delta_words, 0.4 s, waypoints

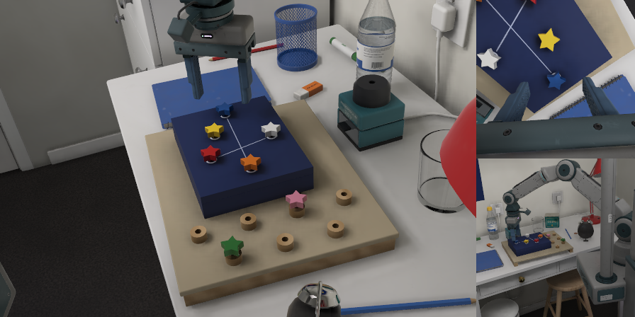R -68 436 733, 0 100 0, -95 0 32, 69. Camera 554, -6 61 79, 100 10 0

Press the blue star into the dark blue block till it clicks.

R right 4 up 62 near 58 cw 1 open 40
